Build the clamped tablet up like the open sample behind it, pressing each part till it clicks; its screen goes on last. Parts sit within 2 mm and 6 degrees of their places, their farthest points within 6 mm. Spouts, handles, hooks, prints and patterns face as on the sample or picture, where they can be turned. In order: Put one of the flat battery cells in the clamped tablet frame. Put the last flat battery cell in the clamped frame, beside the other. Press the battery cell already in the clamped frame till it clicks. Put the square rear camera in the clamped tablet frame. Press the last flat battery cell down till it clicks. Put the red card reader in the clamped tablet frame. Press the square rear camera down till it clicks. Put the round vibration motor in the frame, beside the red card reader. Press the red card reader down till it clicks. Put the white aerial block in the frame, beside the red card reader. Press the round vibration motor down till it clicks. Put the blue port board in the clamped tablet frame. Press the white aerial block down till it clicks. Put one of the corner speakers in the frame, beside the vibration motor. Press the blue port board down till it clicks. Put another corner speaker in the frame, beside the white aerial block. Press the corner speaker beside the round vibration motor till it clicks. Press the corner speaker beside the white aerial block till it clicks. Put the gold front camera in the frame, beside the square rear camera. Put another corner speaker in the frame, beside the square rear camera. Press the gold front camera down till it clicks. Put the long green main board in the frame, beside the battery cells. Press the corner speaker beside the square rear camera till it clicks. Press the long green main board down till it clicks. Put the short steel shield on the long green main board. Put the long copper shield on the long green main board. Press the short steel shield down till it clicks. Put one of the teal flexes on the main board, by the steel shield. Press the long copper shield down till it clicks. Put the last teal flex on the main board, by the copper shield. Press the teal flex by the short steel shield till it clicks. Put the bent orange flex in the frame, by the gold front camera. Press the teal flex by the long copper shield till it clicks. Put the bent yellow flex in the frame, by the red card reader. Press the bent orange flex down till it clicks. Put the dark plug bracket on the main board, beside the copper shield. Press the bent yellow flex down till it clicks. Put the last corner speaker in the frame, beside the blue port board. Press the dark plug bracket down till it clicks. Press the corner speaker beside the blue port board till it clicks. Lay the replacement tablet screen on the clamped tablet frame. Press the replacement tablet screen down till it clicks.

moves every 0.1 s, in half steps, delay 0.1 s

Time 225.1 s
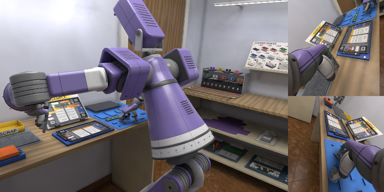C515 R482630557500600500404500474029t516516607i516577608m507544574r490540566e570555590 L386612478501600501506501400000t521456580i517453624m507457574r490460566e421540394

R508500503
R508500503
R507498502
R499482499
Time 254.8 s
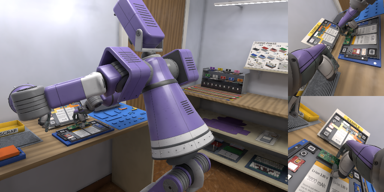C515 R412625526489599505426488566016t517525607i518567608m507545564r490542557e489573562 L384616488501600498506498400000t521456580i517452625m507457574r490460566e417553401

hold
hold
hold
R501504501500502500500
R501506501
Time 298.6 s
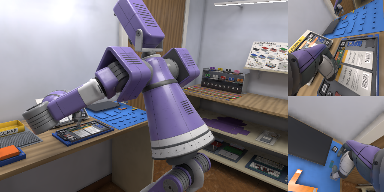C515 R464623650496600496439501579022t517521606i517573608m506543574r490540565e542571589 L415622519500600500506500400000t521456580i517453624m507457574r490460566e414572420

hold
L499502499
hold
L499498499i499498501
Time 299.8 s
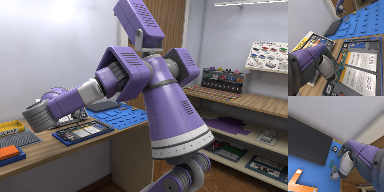C515 R464623650496600496439500579022t517521606i517573608m506543574r490540565e542571589 L413618520500600500506500400000t521456580i517453624m507457574r490460566e413571422

L506512495
L507520493499502499500
L507522493
L506520495
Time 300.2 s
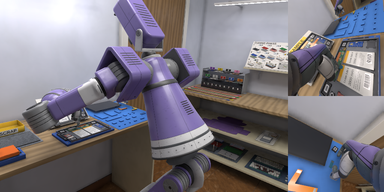C515 R464623650496600496439500579022t517521606i517573608m506543574r490540565e542571589 L414621519500600500505500400000t521456580i517453624m507457574r490460566e413572421

L503514497
hold
L500502500
hold
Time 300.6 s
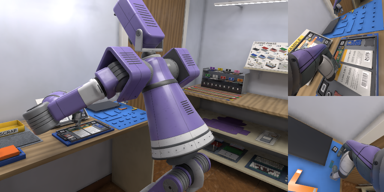C515 R464623650496600496439500579022t517521606i517573608m506543574r490540565e542571589 L414623519501600500505500400000t521456580i517453624m507457574r490460566e414573420

L500500497
L500498497i500498501
L500492500
L493476507i500499500
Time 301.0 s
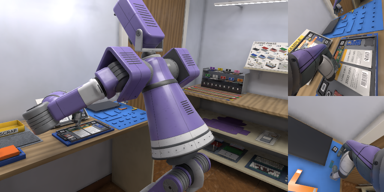C515 R464623650496600496439501579022t517521606i517573608m506543574r490540565e542571589 L414623518501600500505500400000t521456580i517452625m507457574r490460566e414572420

L488466511
L490474509
hold
hold
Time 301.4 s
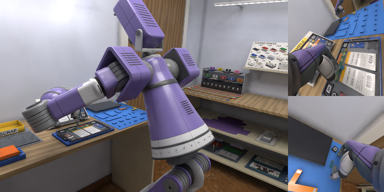C515 R464623650496600496439501579022t517521606i517573608m506543574r490540565e542571589 L413618520501600500505500400000t521456580i517452624m507457574r490460566e413571422

hold
L504508499
L507514496
L509520495
L507522493
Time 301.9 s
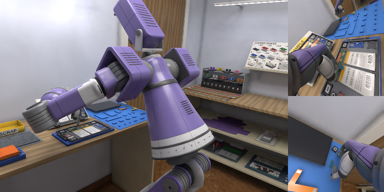C515 R464623650496600496439501579022t517521606i517573608m506543574r490540565e542571589 L413619520501600500505500400000t521456580i517452624m507457574r490460566e413572421

L506522495
L503516497
hold
L500504497i499497501
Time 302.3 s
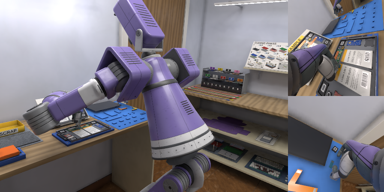C515 R464623650496600496439501579022t517521606i517573608m506543574r490540565e542571589 L415623519501600500505500400000t521456580i517452624m507457574r490460566e414573420

L500504497500500500500
hold
L499500499
L499494499
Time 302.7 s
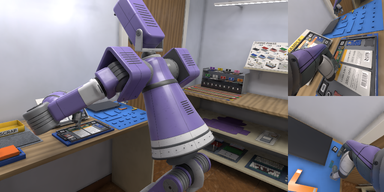C515 R464623650496600496439500579022t517521606i517573608m506543574r490540565e542571589 L415623519500600501505500400000t521456580i517452624m507457574r490460566e414573420

L494480505
L489466512i500503499
R500500500 L491472511
hold
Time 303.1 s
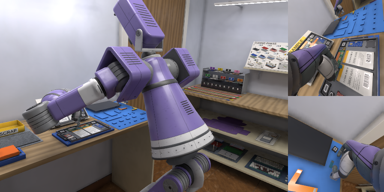C515 R464623650496600496439501579022t517521606i517573608m506543574r490540565e542571589 L413619520500600500505500400000t521456580i517450625m507457574r490460566e413572421

Li500501500
hold
Li500499500
L505504506
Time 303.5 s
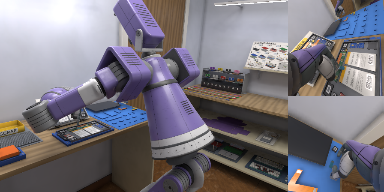C515 R464623650496600496439500579022t517521606i517573608m506543574r490540565e542571589 L413618520501600500505500400000t521456580i517452624m507457574r490460566e413571422

L512510511i500499500
L516520515i500498501
L515526514i500498501
L511526509
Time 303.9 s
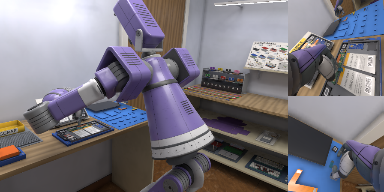C515 R464623650496600496439501579022t517521606i517573608m506543574r490540565e542571589 L415620522501600500505500400000t521456580i518454624m507457574r490460566e413573423

L504520502
L500510497
L497502497
L497500497
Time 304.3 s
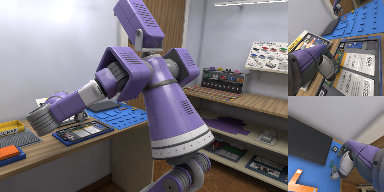C515 R464623650496600496439501579022t517521606i517573608m506543574r490540565e542571589 L416624523501600500505500400000t521456580i518452625m507457574r490460566e414576424

L497500497
hold
hold
hold
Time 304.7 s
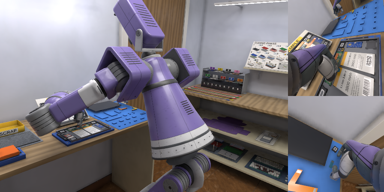C515 R464623650496600496439501579022t517521606i517573608m506543574r490540565e542571589 L416624522501600500505500400000t521456580i518452625m507457574r490460566e414575424

L500498500
L499484499
L495470497
L486468491e489476491
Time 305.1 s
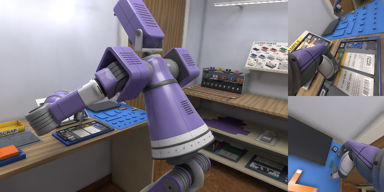C515 R464623650496600496439501579022t517521606i517573608m506543574r490540565e542571589 L416622522500600500505500400000t521456580i518452625m507457574r490460566e414575424

L481478485e492474485
L485488489
hold
L500502500500500500500
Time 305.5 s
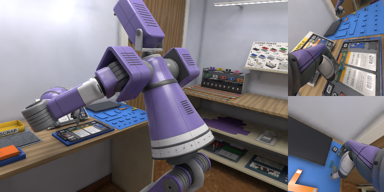C515 R464623650496600496439500579022t517521606i517573608m506543574r490540565e541571589 L413618520500600500505500400000t521456580i518452625m507457574r490460566e413571422

hold
hold
L497506503
L496514504
L493522507
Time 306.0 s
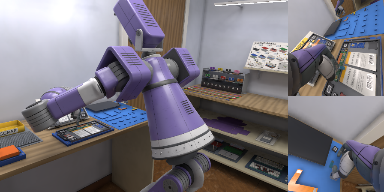C515 R464623650496600496439501579022t517521606i517573608m506543574r490540565e541571589 L412618520500600500505500400000t521456580i518452625m507457574r490460566e413571422

L493524507
L493518504
L496514501
hold
